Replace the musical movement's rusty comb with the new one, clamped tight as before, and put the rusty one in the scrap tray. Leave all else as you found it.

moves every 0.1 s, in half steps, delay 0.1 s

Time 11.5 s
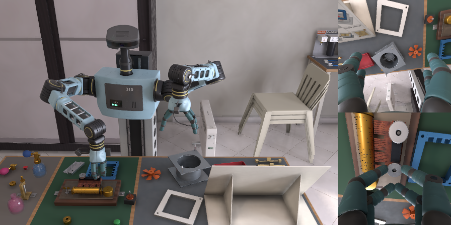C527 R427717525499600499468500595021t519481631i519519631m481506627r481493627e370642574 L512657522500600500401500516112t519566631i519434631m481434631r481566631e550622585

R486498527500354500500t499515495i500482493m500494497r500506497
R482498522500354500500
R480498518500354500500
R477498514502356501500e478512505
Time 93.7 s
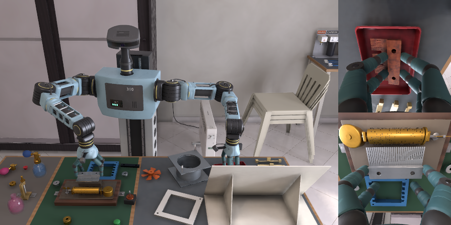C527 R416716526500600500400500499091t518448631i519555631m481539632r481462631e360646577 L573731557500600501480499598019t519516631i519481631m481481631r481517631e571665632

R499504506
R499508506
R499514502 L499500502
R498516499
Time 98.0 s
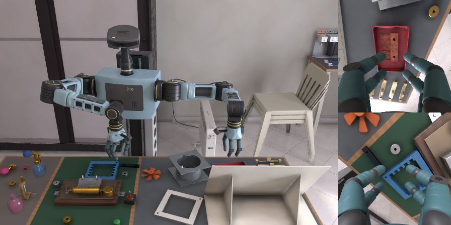C527 R446711558500600500449500414031t518477631i519524631m481525631r481475631e373643573 L573707557500600500480500598031t519523631i519476631m481477631r481523631e571664632

R542540551501428498500t500504499i500495499m500495499r500505499
R519544526501448498500t500501500i500499500m500499500r500501500
R504534509500470500500i500499500m500499500r500501500
hold
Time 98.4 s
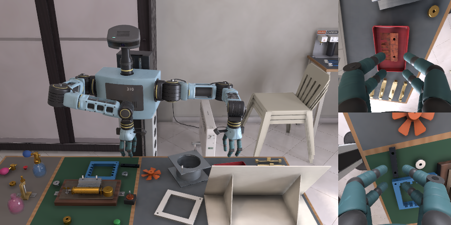C527 R453718566500600500489500401025t518480631i519521631m481521631r481479631e378647572 L573707557500600500480500598031t519523631i519476631m481477631r481523631e571664632

R499504502500496500500
hold
hold
R497518501
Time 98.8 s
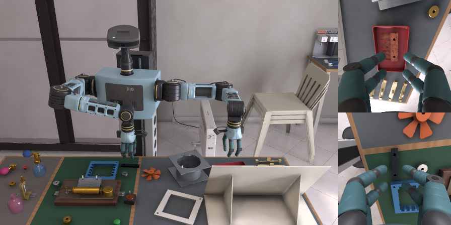C527 R454719566500600500491500400025t518479631i519521631m481521631r481479631e379648571 L573707557500600500480500598031t519523631i519476631m481477631r481523631e571664632

R497540501500498500500
R499560502
R499566502498496499500
R499560502
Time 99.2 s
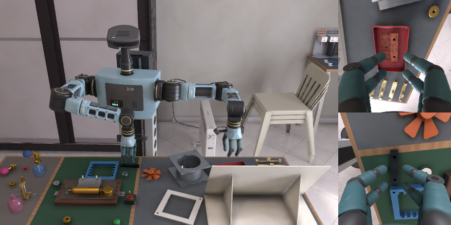C527 R454728566500600501492501400025t518479631i519521631m481521631r481479631e380652571 L573707557500600500480500598031t519523631i519476631m481477631r481523631e571664632

R499546502e511518497
R499528502e508508498 Le501504498
hold
hold
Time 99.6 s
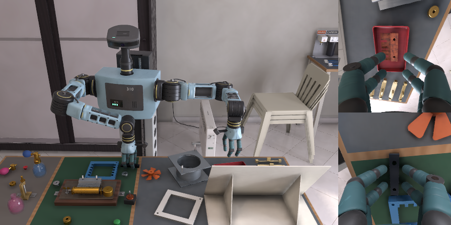C527 R454734566500600500492500400025t518479631i519521631m481521631r481479631e381654570 L573707557500600500480500598031t519523631i519476631m481477631r481523631e571665632

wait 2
Rt500505500i500495500m500495500r500505500
hold
Rt500505500i500495500m500495500r500505500
Rt500505500i500495500m500495500r500505500
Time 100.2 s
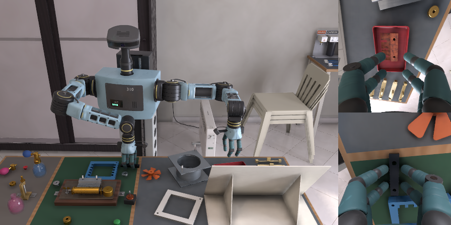C527 R454734566500600500492500400017t518484631i519517631m481517631r481483631e381654570 L573707557500600500480500598031t519523631i519476631m481477631r481523631e571665632

Rt500505500i500495500m500495500r500505500
Rt500500499i500499500m500495500r500505500
Rt500503499i500496499m500496499r500504499
Rt500506497i500491496m500492496r500508496
Rt500508497i500489495m500490495r500510495
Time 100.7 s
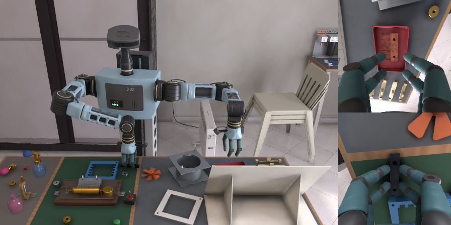C527 R454734566500600500492500400014t518485631i519516632m481515632r481485632e381654570 L573707557500600500480500598031t519523631i519476631m481477631r481523631e571665632

Rr500510496
R498486503i500490496
R498464503t500506498m500491497
R499432502500498500500
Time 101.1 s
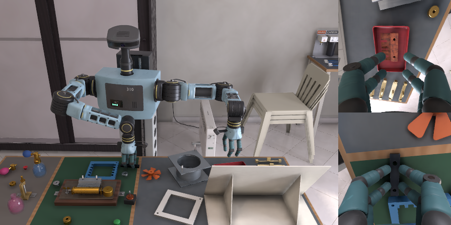C527 R453732566500600500492500400012t518486631i519515631m481514631r481485631e381653571 L573707557500600500480500598031t519523631i519476631m481477631r481523631e571665632

R497400501
R485388486500496500500
R465396465500496500500
R443424440502496501500
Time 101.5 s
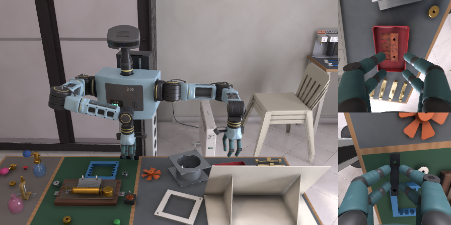C527 R451715563500600500494500400012t518486631i519515631m481514631r481485631e376645572 L573707557500600500480500598031t519523631i519476631m481477631r481523631e571665632

R425456420502496501500
R414480406500496500500
R410494401500496500500
R410498401500496500500
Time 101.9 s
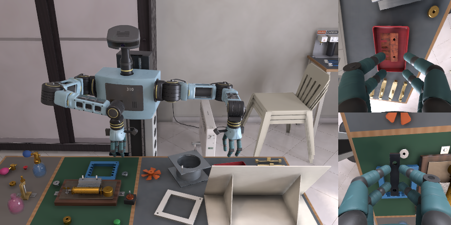C527 R438709548501600501497501400012t518486631i519515631m481514631r481485631e366645575 L573707557500600500480500598031t519523631i519476631m481477631r481523631e571665632

R409500403499496502500
R409500403499496502500e473504510
R411500404497496501500
R423508418497496501500
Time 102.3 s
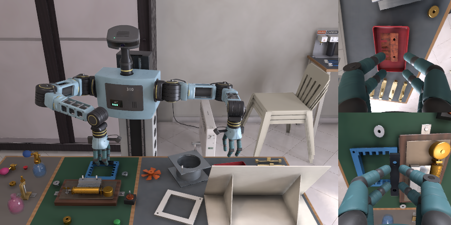C527 R425709533500600501499501400012t518486631i519515631m481514631r481485631e361647576 L573707557500600500480500598031t519523631i519476631m481477631r481523631e571665632

R447522445
R471528471
R488520488
hold
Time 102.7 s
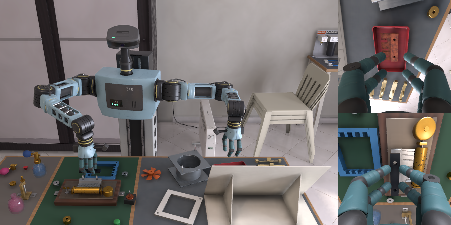C527 R416713524500600501500501400012t518486631i519515631m481514631r481486631e360650576 L573707557500600500480500598031t519523631i519476631m481477631r481523631e571665632

hold
hold
R498504503500498500500
R500510504500496500500
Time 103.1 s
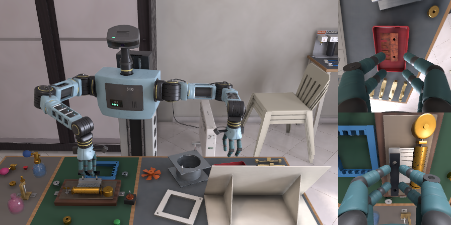C527 R416714524500600500501500400012t518486631i519515631m481514631r481485631e360650576 L573707557500600500480500598031t519523631i519476631m481477631r481523631e571665632

R500512504
R501508503
R499504502
R496504502
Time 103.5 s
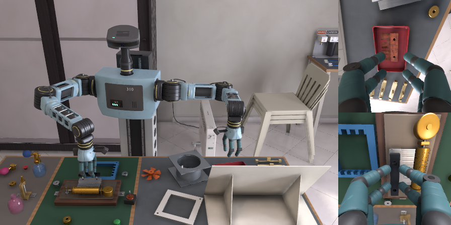C527 R416715524500600500502500400012t518486631i519515631m481514631r481485631e360651576 L573707557500600500480500598031t519523631i519476631m481477631r481523631e571665632

R496508502
R498514503
R501516503
R503514502
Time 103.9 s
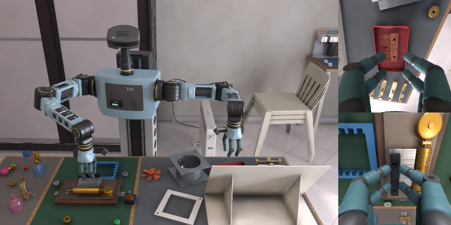C527 R416718524500600500502500400012t518486631i519515631m481514631r481485631e360652576 L573707557500600500480500598031t519523631i519476631m481477631r481523631e571665632

R499510502
R493506503
R493508503
R498510503
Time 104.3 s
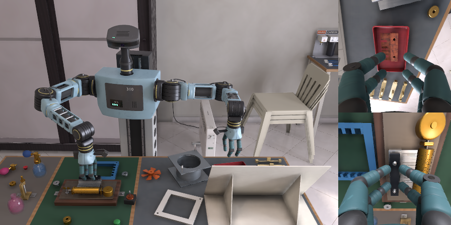C527 R416719524500600500502500400012t518486631i519515631m481514631r481486631e360652576 L573707557500600500480500598031t519523631i519476631m481477631r481523631e571665632

R501510503
hold
R499500502
hold
hold
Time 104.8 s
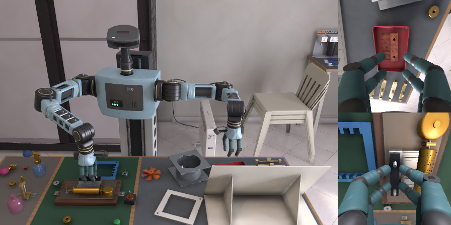C527 R416721524500600500502500400013t518486631i519515631m481515631r481485631e360653576 L573707557500600500480500598031t519523631i519476631m481477631r481523631e571665632

Rt500503499i500495498m500495498r500505498
R497498501t500501500i500501500m500501500r500501500
R499496502t500498500i500502500m500502500r500498500
R499492502t500496500i500504500m500504500r500496500
R499480502t500489500i500510500m500510500r500489500
R493464503t500489500m500510500
R475450506500498500500
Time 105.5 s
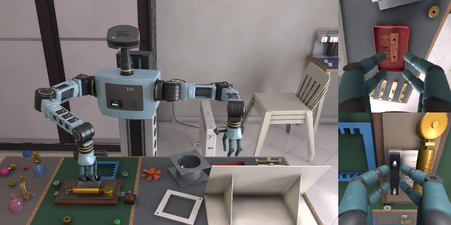C527 R416719524500600500502500400027t518479631i519522631m481521631r481479631e360652576 L573707557500600500480500598031t519523631i519476631m481477631r481523631e571665632

R450444509t500497500i500503500
R417458513500496500500m500501500
R390478515500496500500
R373494517500496500500
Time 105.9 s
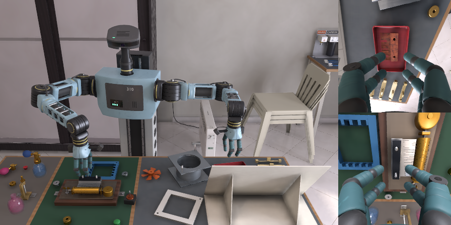C527 R404710525500600500504500400036t518474631i519526631m481526631r481474631e351649581 L573707557500600500480500598031t519523631i519476631m481477631r481523631e571665632

R369500516502496501500
R368500518502496501500e433498557
R372506518502496501500
R393530515500496500500
